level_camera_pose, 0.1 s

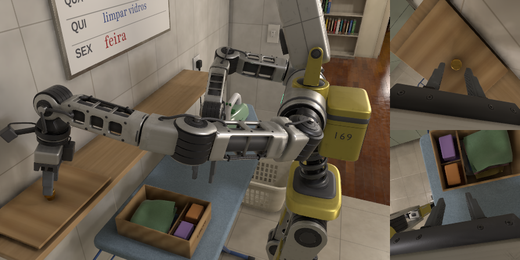R 13 634 802, -13 94 -32, -92 0 38, 44. L -345 474 587, -26 97 -4, -14 0 99, 43. Base. Camera 1653, -1 50 87, 100 2 0
R503658450487594468408500538044 L414618397474597496486500599043 B500500500

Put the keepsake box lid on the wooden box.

R506656458487594469408500538044 L413619397474597496486500599043
